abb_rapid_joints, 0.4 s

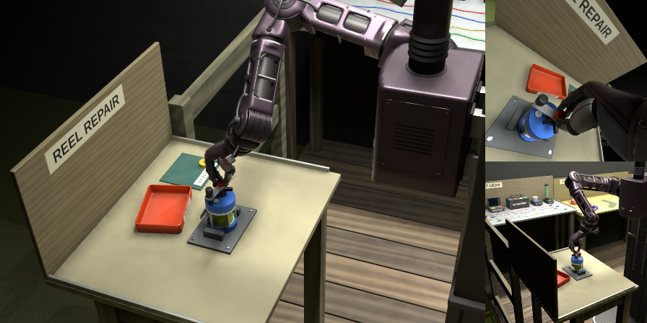R joints 105 10 -133 112 54 -68 132, 474 -13 133, -1 -1 -100, 96 -27 -1, 10, tips 13 26 104, 21 50 106, 5 48 105, -8 33 52, -18 33 47. Torso joints 754. Base. Camera -99 1067 1075, 35 -73 -59, -92 -39 -6
MoveAbsJ [105.3,9.7,-132.6,112.4,54.1,-68.5,132.1], vmax, fine, tool0;
g_MoveTo 10.0;
Set_thumb [12.5,26.5,104.4];
Set_index [20.8,49.6,106.2];
Set_middle [5.0,48.5,105.2];
Set_ring [-8.0,33.4,52.2];
Set_little [-18.0,33.3,46.8];
Set_torso [753.6];
Set_base [0.0,0.0,0.0];

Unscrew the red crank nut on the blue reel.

MoveAbsJ [101.5,28.6,-129.1,113.7,41.0,-36.5,77.4], vmax, fine, tool0;
g_MoveTo 0.0;
Set_thumb [13.2,37.2,100.7];
Set_index [18.5,40.5,102.3];
Set_middle [5.0,44.0,103.4];
Set_ring [-8.0,33.4,49.6];
Set_little [-17.4,33.5,43.6];
Set_base [0.1,0.0,0.0];
